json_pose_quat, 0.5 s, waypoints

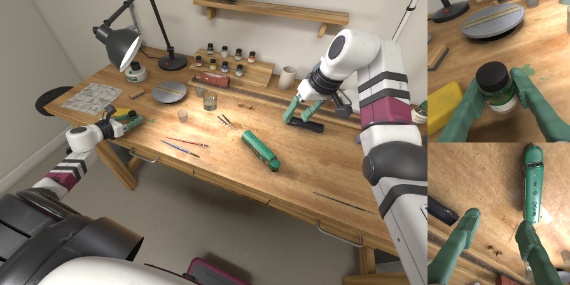R 585 -38 1071, 7 16 -98, -55 83 10, 46. L 484 534 935, 93 -10 -35, -11 -99 0, 29. Camera 120 31 1446, 57 25 -78, 40 -92 0
{"right": {"position": [0.585, -0.038, 1.071], "rotation": [0.059, -0.285, 0.954, 0.068], "gripper": 0.046}, "left": {"position": [0.484, 0.534, 0.935], "rotation": [0.031, 0.821, -0.046, 0.568], "gripper": 0.029}}

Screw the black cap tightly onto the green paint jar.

{"left": {"position": [0.486, 0.535, 0.921], "rotation": [0.029, 0.822, -0.046, 0.567], "gripper": 0.000}}
